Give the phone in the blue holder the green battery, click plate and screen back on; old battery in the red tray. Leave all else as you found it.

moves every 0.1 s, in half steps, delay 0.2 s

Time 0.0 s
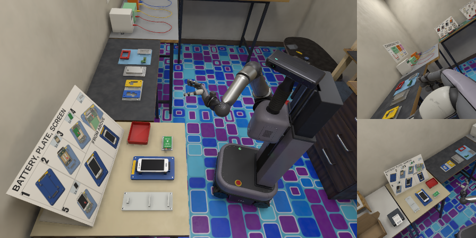C549 R517665440402503519519498598080t513490603i518589604m503589605r489590602e600655466

hold
R500496500
R500490500e500492500
R500482500e500482500
R501472498e500470500
R503462499e500462500
R501452498e500454500
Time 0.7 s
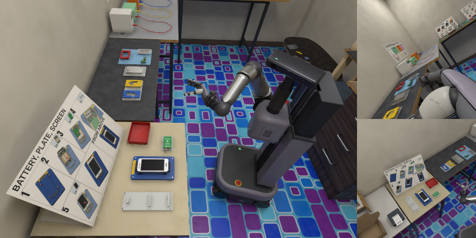C549 R517664440402503519519498598080t513490603i518589604m503589605r489590602e600654466

R500444500e502448501
R500434500e503444499
R500436500e502444501
R503438499e502444501
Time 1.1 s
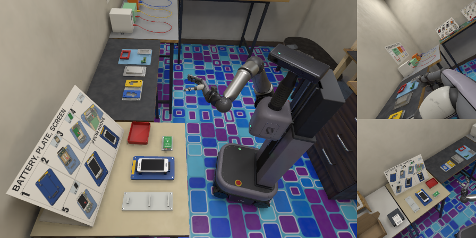C549 R517656440402503519519498598080t513490603i518589604m503589605r489590602e600646466

R500444500e500446500
R500446500e500446500
R500444500e500446500
R501446498e500446500
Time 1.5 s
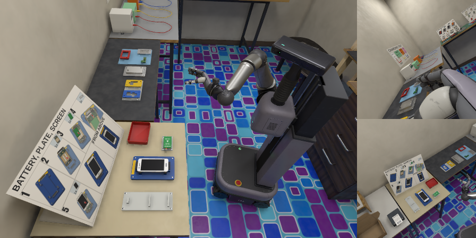C549 R517646440402503519519498598080t513490603i518589604m503589605r489590602e600637466

R503446499e500446500
R500448500e500446500
R500446500e500446500
R500446500e500446500
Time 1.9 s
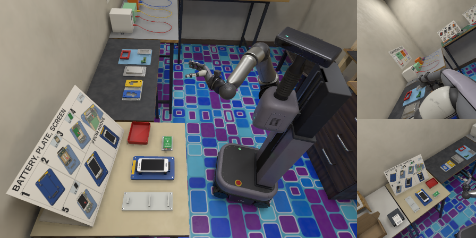C549 R517637440402503519519498598080t513490603i518589604m503589605r489590602e600628466

R501444498e500446500
R501446498e500446500
R500444500e500446500
R500446500e500446500
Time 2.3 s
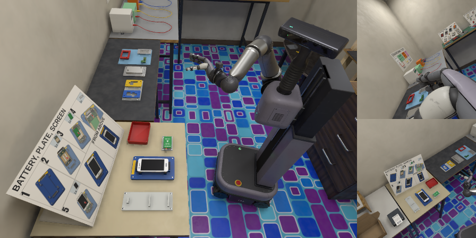C549 R517628440402503519519498598080t513490603i518589604m503589605r489590602e600619466

R502444501e500446500
R502446501e500446500
R502446501e500446500
R500446500e500446500
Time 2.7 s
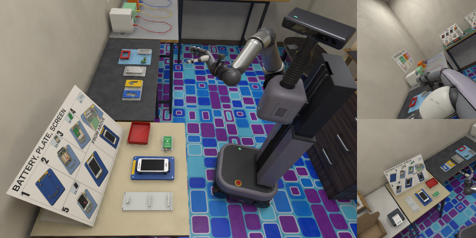C549 R517618440402503519519498598080t513490603i518589604m503589605r489590602e600610466

R501446498e500446500
R501446498e500446500
R501446498e500446500
R500446500e500446500
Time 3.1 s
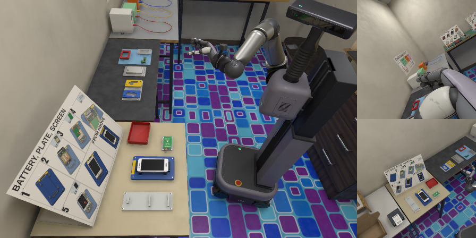C549 R517609440402503519519498598080t513490603i518589604m503589605r489590602e600601466

R500446500e500446500
R500444500e500446500
R501446498e500446500
R501448498e500446500
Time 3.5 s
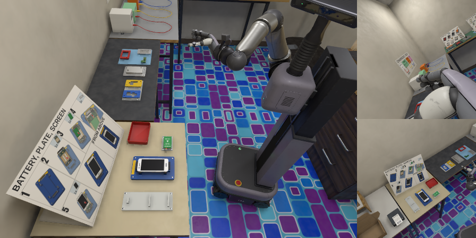C549 R517600440402503519519498598080t513490603i518589604m503589605r489590602e600592466

R501454498e497448501
R500460500e497452501
R502470501e497464501
R502482501e500478500
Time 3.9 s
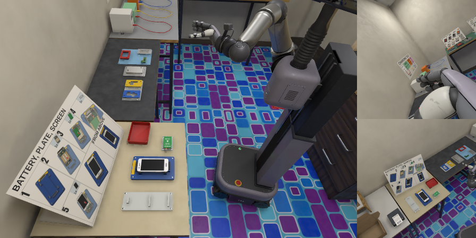C549 R517592440402503519519498598080t513490603i518589604m503589605r489590602e600583466

hold
hold
hold
hold
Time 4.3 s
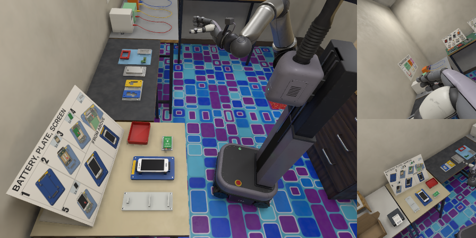C549 R517588440402503519519498598080t513490603i518589604m503589605r489590602e600578466

B500504501
B501511503
B501521506
B502530509
B502539511
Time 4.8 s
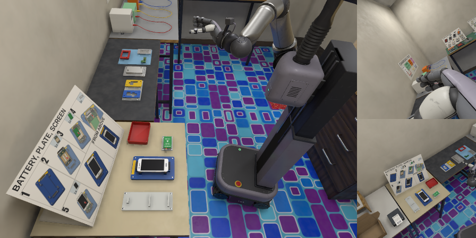C549 R517588438402503518518499598080t513490603i518589604m503589605r489590602e599578464

R499498493 B502546514
B502553516
B503559517
B503565518
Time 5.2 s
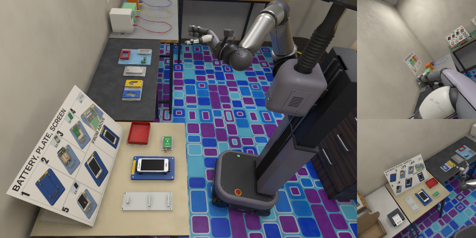C549 R512588417401503515515498599080t513490603i518589604m503589605r489590602e594578448

B503569520
B503572521
B504574522
B503574522
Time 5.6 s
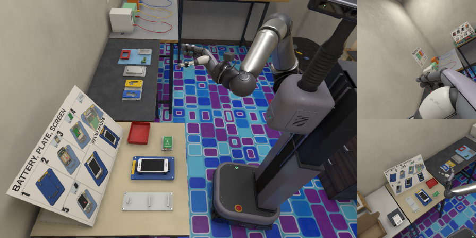C549 R506588383401503510510498600080t513490603i518589604m503589605r489590602e587578421

B503574522
B503572521
B504570520
B503566519
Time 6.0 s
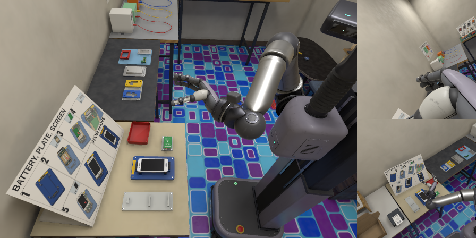C549 R502588340400503503503498600080t513490603i518589604m503589605r489590602e579578379

B503561518
B502554517
B502548514
B502540512
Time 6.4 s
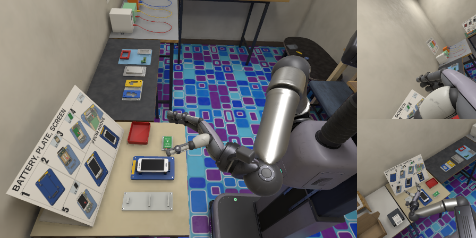C549 R500588311400503498498498600080t513490603i518589604m503589605r489590602e576578357

B502532509
B502523507
B501514504
hold
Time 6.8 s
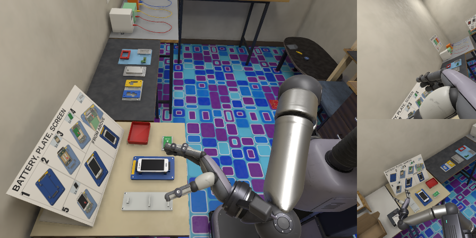C549 R500588291400503495495498600080t513490603i518589604m503589605r489590602e574578338

hold
hold
hold
hold
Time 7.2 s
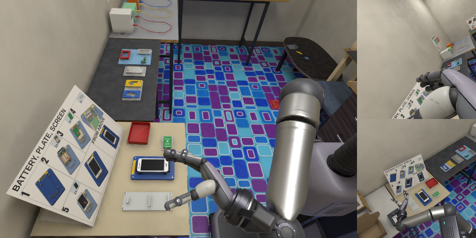C549 R500588290400503494494498600080t513490603i518589604m503589605r489590602e574578334

hold
hold
hold
hold
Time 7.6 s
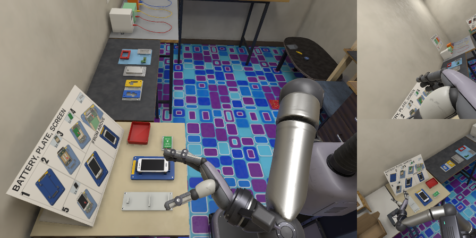C549 R500588289400503494494498600080t513490603i518589604m503589605r489590602e574578335

Ri499500500m500492500r500497501
Ri497500500m500471494r500480499
Ri496500500m501453476r501451484
Ri496500500m502457464r502449462
Rm502475466r502465457
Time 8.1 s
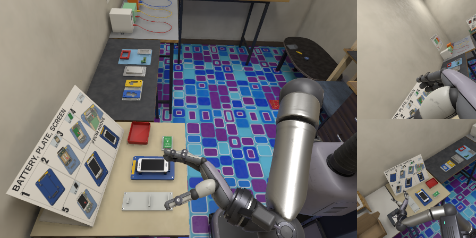C549 R500588289400503494494498600080t513490603i517589604m503580605r489585603e574578335

hold
hold
Rm500500495r500500495
R501502503t500505501i500494501r500501497
